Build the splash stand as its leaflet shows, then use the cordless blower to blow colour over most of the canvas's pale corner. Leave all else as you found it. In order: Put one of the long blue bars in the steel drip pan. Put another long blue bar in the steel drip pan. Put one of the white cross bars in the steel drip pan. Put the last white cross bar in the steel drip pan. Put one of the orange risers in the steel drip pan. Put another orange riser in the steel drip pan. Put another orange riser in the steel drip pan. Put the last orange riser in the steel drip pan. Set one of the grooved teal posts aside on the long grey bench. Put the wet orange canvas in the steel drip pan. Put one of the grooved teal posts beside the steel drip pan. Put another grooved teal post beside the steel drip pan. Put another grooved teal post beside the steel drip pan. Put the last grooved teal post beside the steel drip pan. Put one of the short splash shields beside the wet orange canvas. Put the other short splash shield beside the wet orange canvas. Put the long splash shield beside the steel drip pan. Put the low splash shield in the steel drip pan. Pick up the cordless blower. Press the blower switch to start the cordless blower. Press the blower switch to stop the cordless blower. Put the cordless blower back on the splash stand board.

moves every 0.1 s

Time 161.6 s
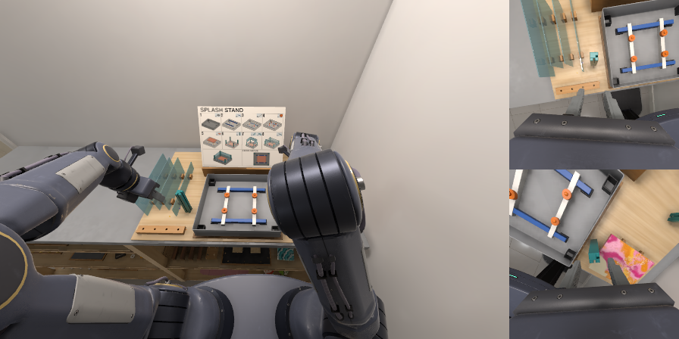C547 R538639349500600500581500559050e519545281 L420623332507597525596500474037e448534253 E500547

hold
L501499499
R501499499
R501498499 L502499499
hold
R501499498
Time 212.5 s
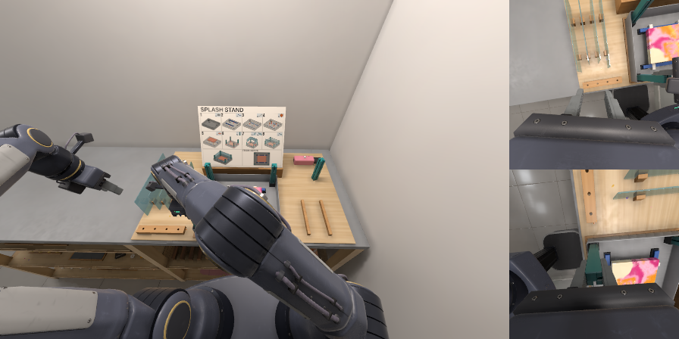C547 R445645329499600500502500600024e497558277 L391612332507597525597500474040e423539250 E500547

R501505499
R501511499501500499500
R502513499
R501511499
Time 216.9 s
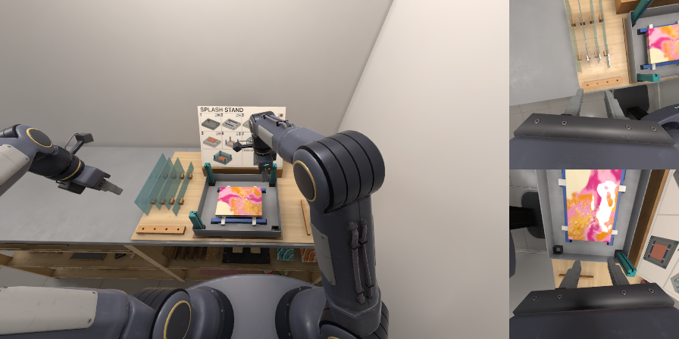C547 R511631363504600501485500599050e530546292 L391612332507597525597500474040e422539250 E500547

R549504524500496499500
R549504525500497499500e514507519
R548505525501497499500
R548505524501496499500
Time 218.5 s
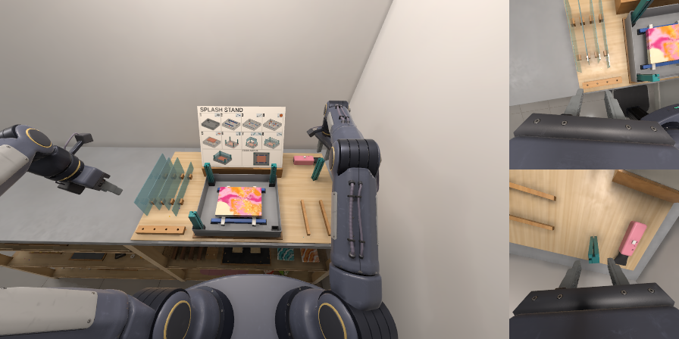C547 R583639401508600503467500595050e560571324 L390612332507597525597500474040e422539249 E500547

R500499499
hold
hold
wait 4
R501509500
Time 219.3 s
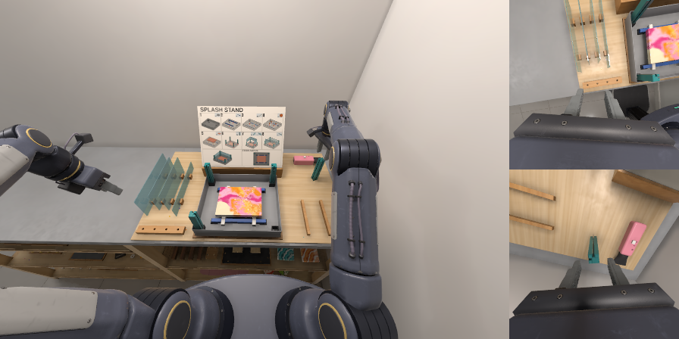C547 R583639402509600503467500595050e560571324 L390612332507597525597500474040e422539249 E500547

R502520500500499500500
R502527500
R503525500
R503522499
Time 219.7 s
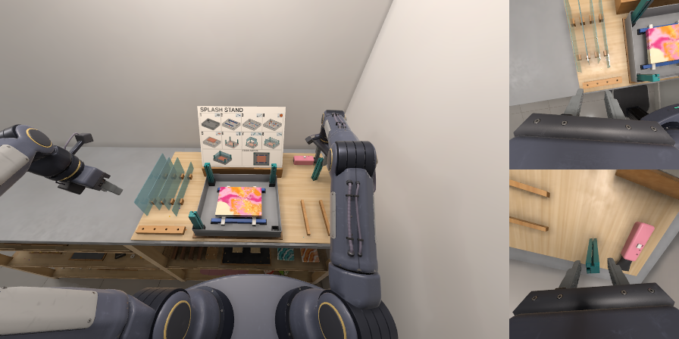C547 R584650402509600503467500594050e560574326 L390612332507597525597500474040e422539249 E500547

R502517499
R501513499
R501511500500500500460
R501508499500500500460
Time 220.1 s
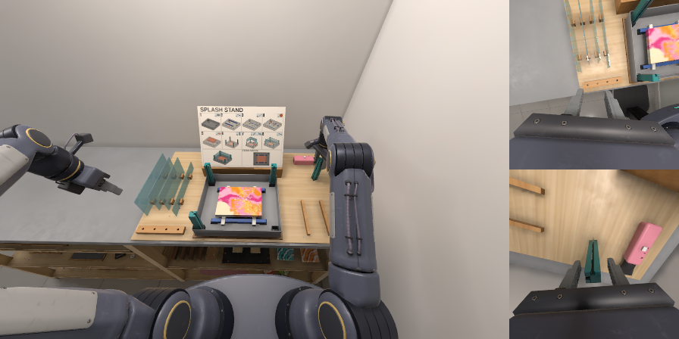C547 R584656402509600502467501594050e561577327 L390612332507597525597500474040e422539249 E500547

R501504499501500500460
hold
R500499499500500500464
hold
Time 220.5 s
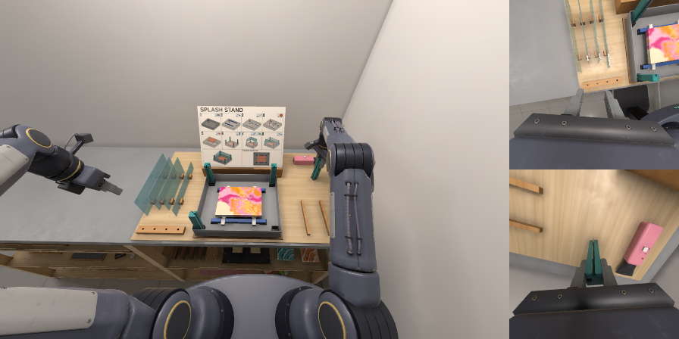C547 R584656402509600503467500594024e561577327 L390612332507597525597500474040e422539249 E500547

hold
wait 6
R500498499
hold
hold
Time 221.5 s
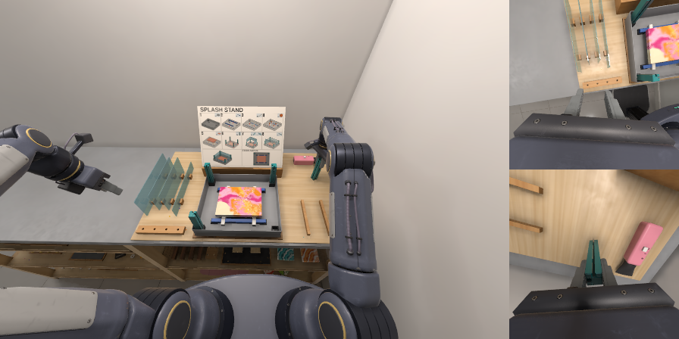C547 R584656402509600503467500594024e561577327 L390612332507597525597500474040e422539249 E500547

R500499498
hold
R500497499
R499486498
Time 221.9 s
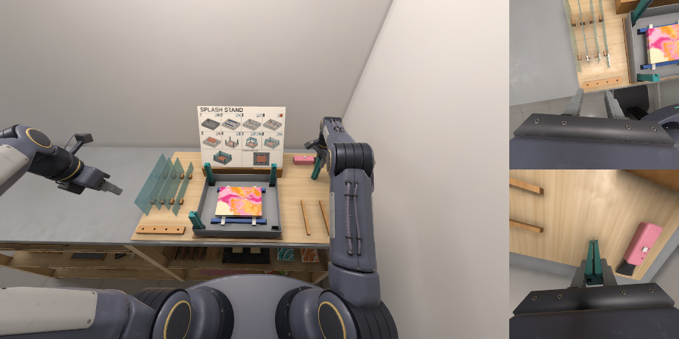C547 R584655402509600503467500594024e561577327 L390612332507597525597500474040e422539249 E500547

R496475496500501500500
R491470490500505500500
R488472484500509500500e488478487
R484479479500514500500e484476484
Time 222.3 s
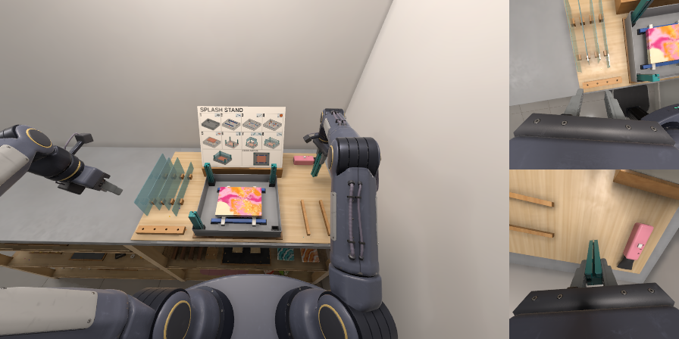C547 R580644398509600502475500597024e558570323 L390613332507597525597500474040e422539249 E500547

R482487476500518500500e484478484
R481493474500519500500e484480484
R481494473500519500500
R481495473500519501500
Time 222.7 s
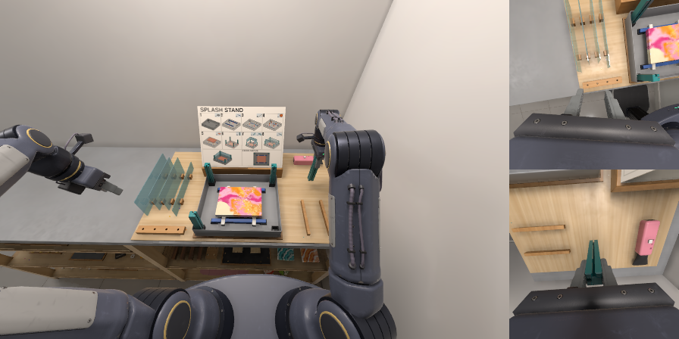C547 R572641387509600500503500600024e551560315 L390613332507597525597500474040e422539249 E500547

R480495473500519501500
R480496472499519500500
R481495472499519500500
R481495473500519500500
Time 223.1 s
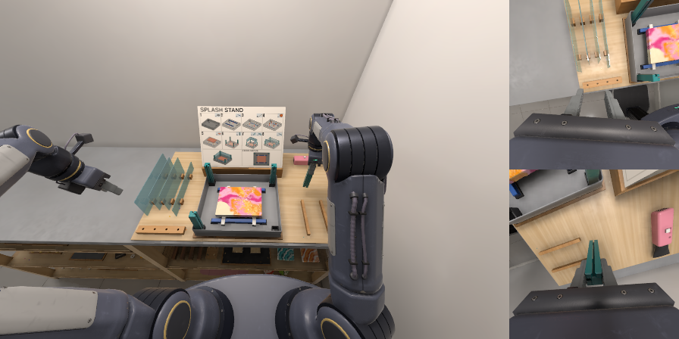C547 R564640376508600497531500595024e546553307 L391613332507597525597500474040e422539249 E500547

R480495473500519500500
R479495472500520500500e483489481
R480495473500520500500
R480495473500519500500
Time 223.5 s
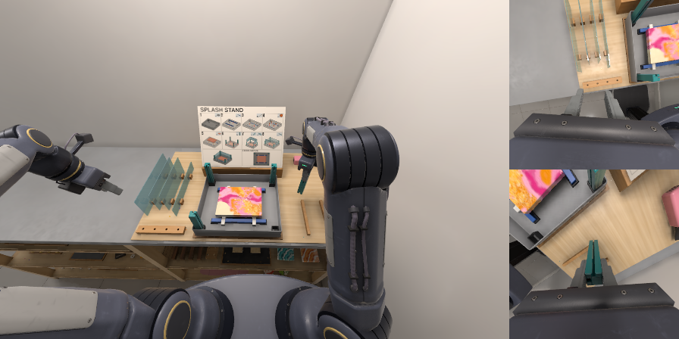C547 R555638365508600496556499583024e540547298 L391613332507597525597500474040e422539250 E500547

R480495473499519500500
R481496473499519501500
R481495473500519501500
R481495473500519500500
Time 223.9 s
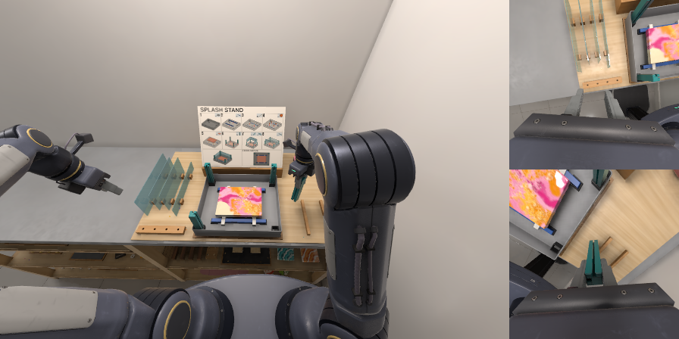C547 R546636354505600494577500564024e536543289 L391613332507597525597500474040e422539250 E500547

R480495473500519500500e486494478
R480495473500519500500
R480495473500519500500
R480495472499520500500
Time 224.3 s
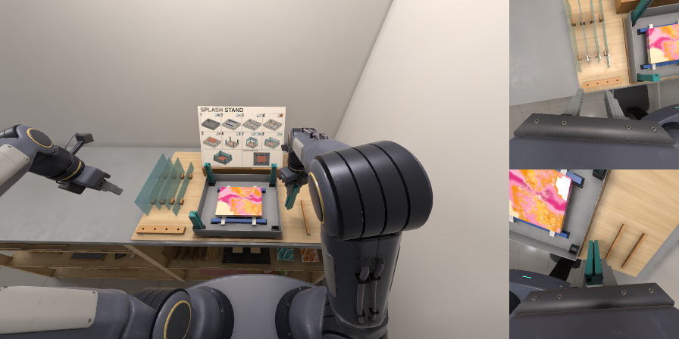C547 R537635343504600492592500540024e531541280 L391613332507597525597500474040e422539250 E500547

R481496473499519500500
R480496473500519500500
R480496473500519500500
R482497476500519501500e489499477
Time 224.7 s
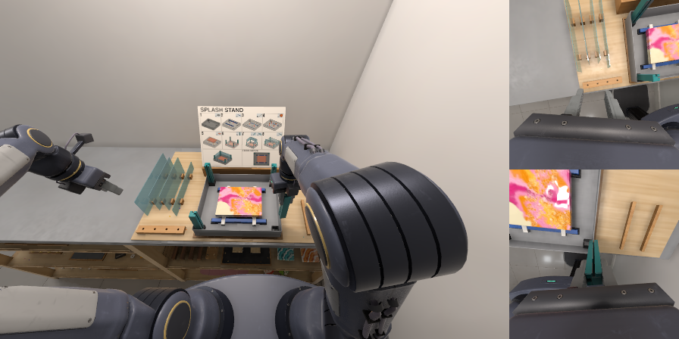C547 R529633333501600491599500513024e527539269 L391613332507597525597500474040e422539250 E500547

R485500480500518501500e488501482
R489508484500512500500e490502490
R492516487499506500500
R496518493
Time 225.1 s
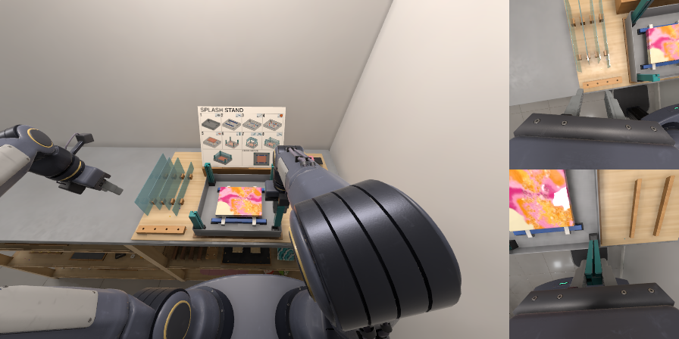C547 R524638327500600490600500498024e523540264 L391613333507597525597500474040e423539250 E500547

R500517497
R501516498
R502515499501500500500
R501509499
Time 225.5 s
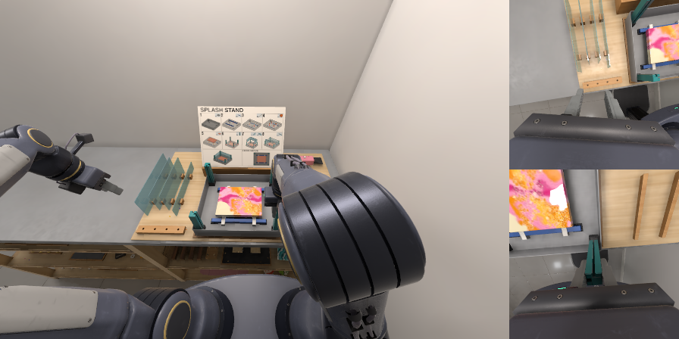C547 R524645326500600491600500498024e521541268 L391613332507597525597500474040e423539250 E500547

R501502499
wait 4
R502499499
hold
hold
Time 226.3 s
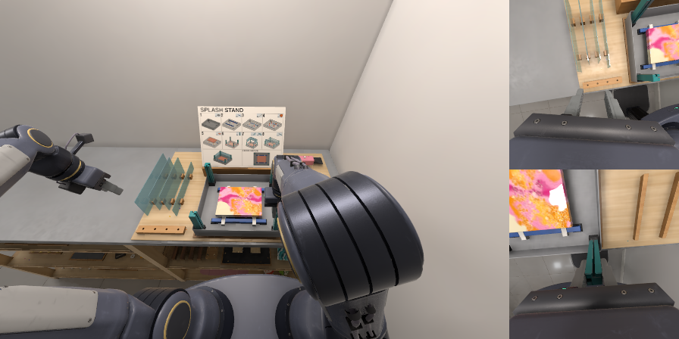C547 R524645327500600491600500498024e521541268 L391613332507597525597500474040e423539250 E500547

hold
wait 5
R501506499
R501513499
R501515499499501500500
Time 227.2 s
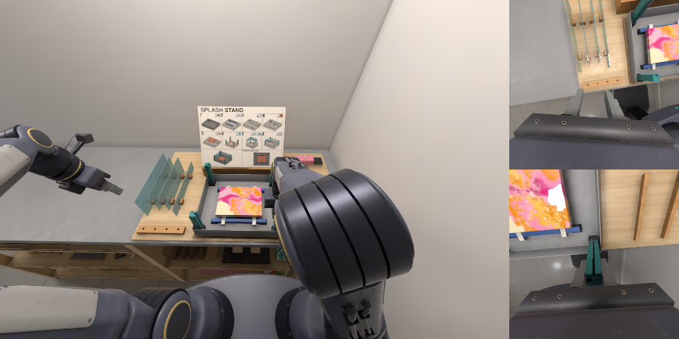C547 R524647327500600491600500498024e520542270 L391613332507597525597500474040e422539250 E500547

R501511499
R502506499500500500500
R502502498
hold
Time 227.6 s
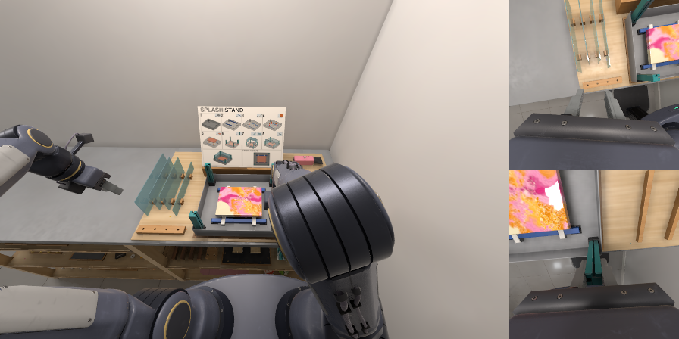C547 R524651327500600491600500498024e519542272 L391613332507597525597500474040e423539250 E500547

hold
R501504499
R501509499
R501512499e493506507
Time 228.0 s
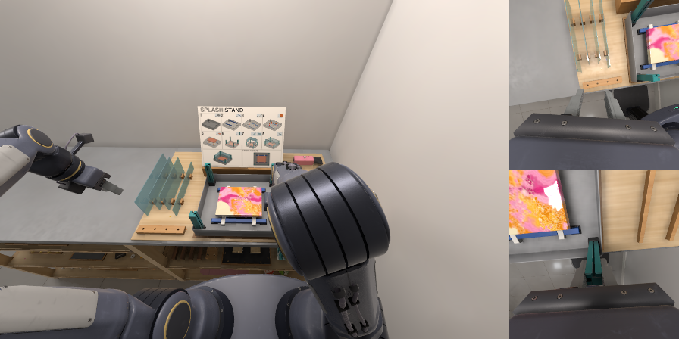C547 R524653327500600491600500498024e519543273 L391613332507597525597500474040e423539250 E500547

R501511499e493505507
R501506499e496503504
hold
hold
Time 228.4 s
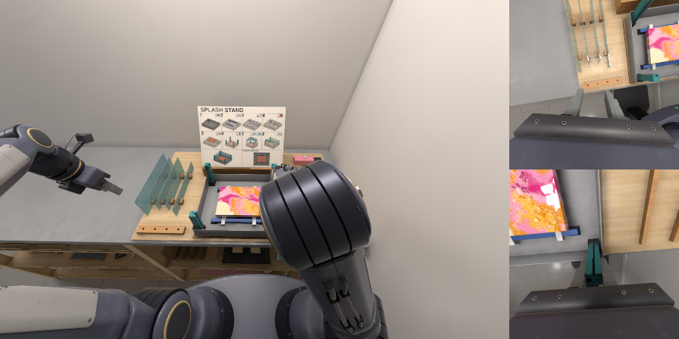C547 R524656327500600491600500498024e517544275 L391613332507597525597500474040e423539250 E500547

hold
R501500499500500500516 L503504507499499500490
R501498499 L505510517498498500500
R501489499 L507517528496497501500
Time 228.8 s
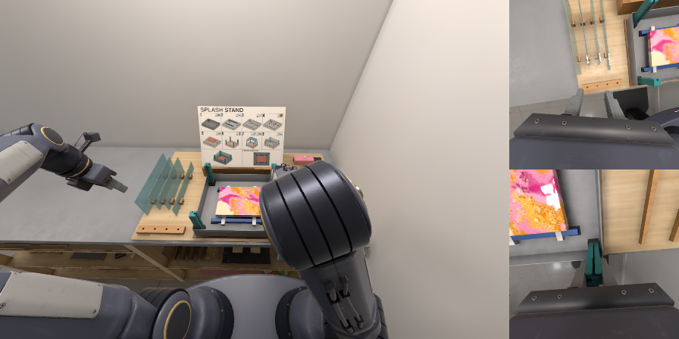C547 R524655327500600491600500498025e517544275 L392616337506597523597499476039e423539255 E500547

R501476499 L509521535495495501500
R501463499 L510524540494494501500
R503455499e514489475 L510524540494494501500
R507451499e517490475 L511525541495494501500
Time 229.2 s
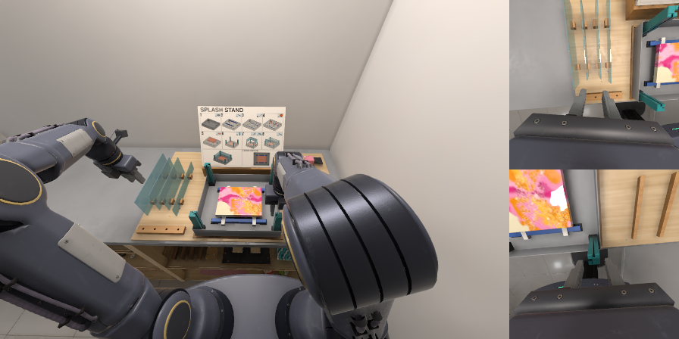C547 R525639327500600491600500498040e522540266 L395626354503599514599499484030e425541276 E500547

R514452499500499500500e521490479 L510524541495494501500
R527460500504497501500e529489480 L510524540495495501500
R539470502507495501500 L510524541494495501500
R548483502509493501500 L510524540494494501500
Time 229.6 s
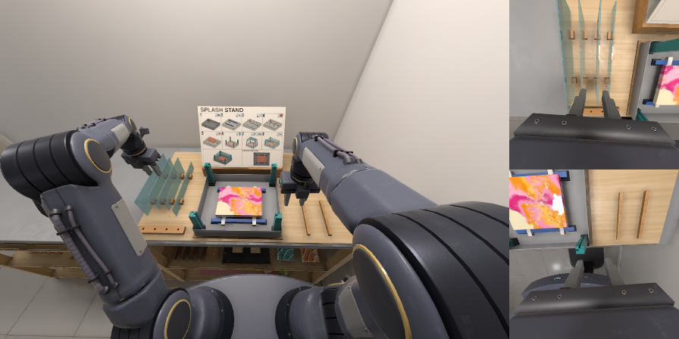C547 R537624327499600498600501503040e534536257 L399637372502600505600499492030e428550299 E500547

R551493503509493501500 L510522537495494501500e511531545
R553498503509493500500 L508518529497496501500
R553499503509493500500 L506513522498497501500
R553499502509493500500 L502506511
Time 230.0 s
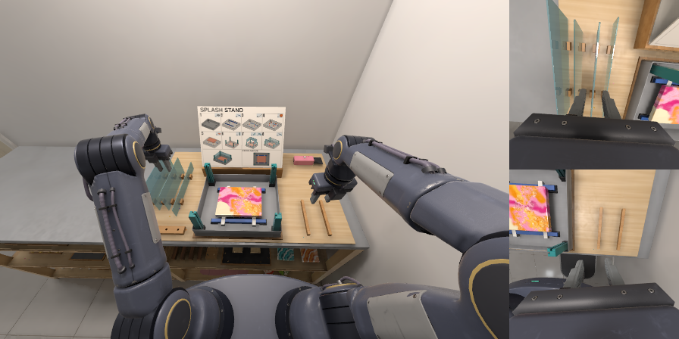C547 R558623329497599511599502513040e552534251 L402644384500600500600500498030e431562314 E500547

R552499503509493501500 L501501503
R552499502509493501500 L500499499
R548499502508494500500
R539498502507495500500
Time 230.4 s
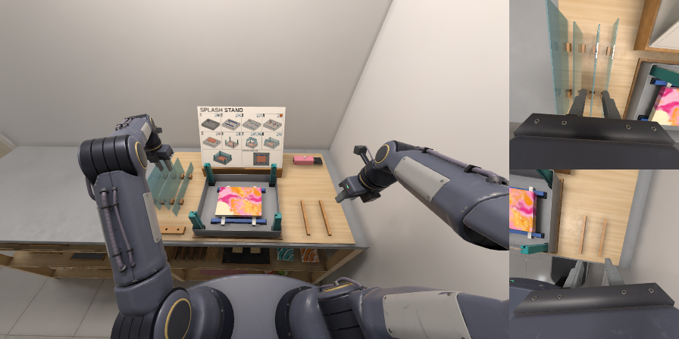C547 R579623330494597522597501523040e561534249 L402645384500600500600500498030e431563315 E500547

R529499501505496500500
R516499500
R506499499501500499500
hold
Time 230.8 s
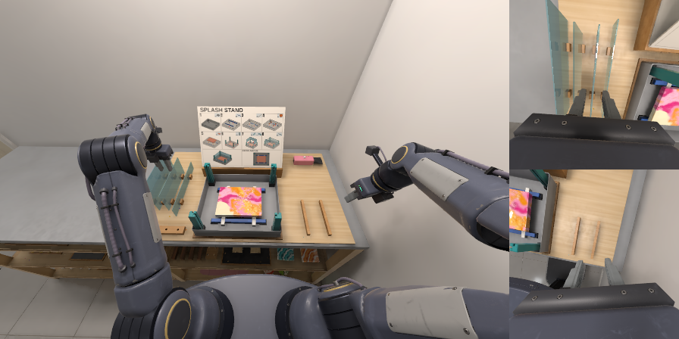C547 R584623331493597525597500526040e562534249 L402645384500600500600500498030e431563315 E500547

hold
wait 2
L500499499
R499499499 L499499499
hold
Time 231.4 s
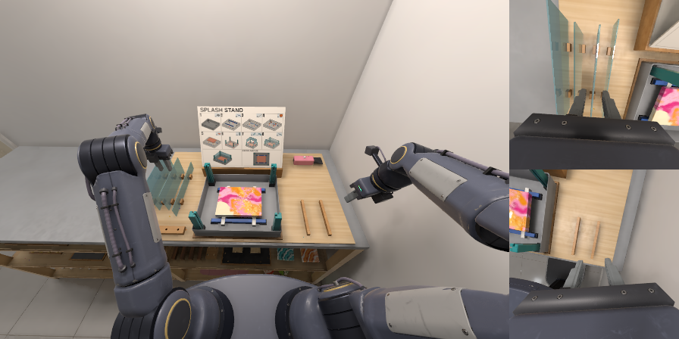C547 R584623331494597525597500525040e562534249 L402644384500600501600500498030e431563315 E500547

L500499499
hold
hold
L501509499
L501520498
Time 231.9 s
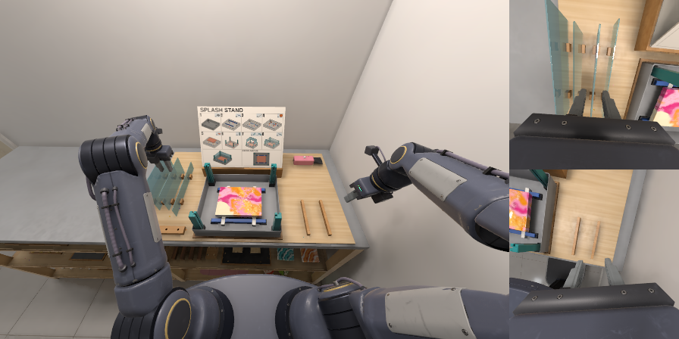C547 R584623331494597525597500525040e562534249 L402647384500600500600500498030e431563315 E500547

R500500499 L500527498
L500527499
L500522499
L500516499
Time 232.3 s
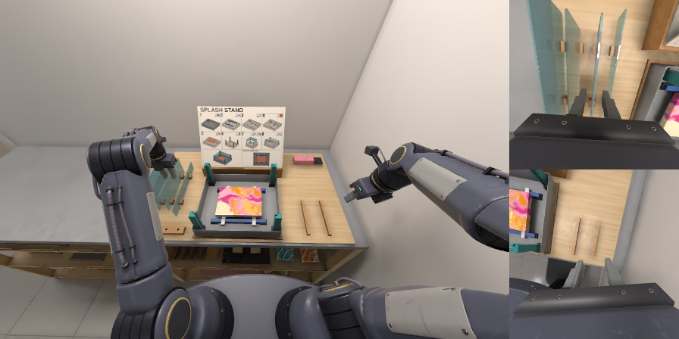C547 R584623331494597525597500525040e562534249 L402657384500600500600500498030e431566318 E500547

L500513499
L501511499500500500470
L501508499
L500504499
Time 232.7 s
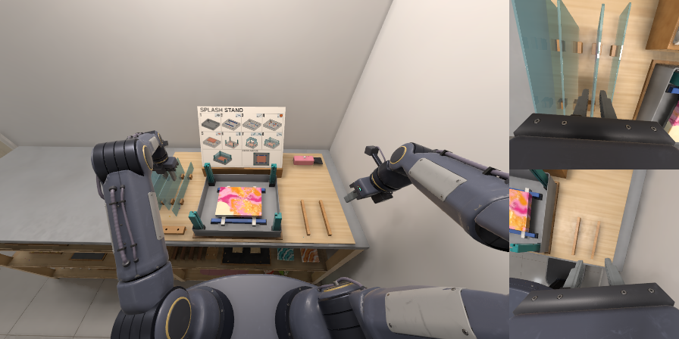C547 R584623331494597525597500525040e562534249 L402662384500600500600500498013e430568319 E500547

hold
hold
hold
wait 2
L501486499
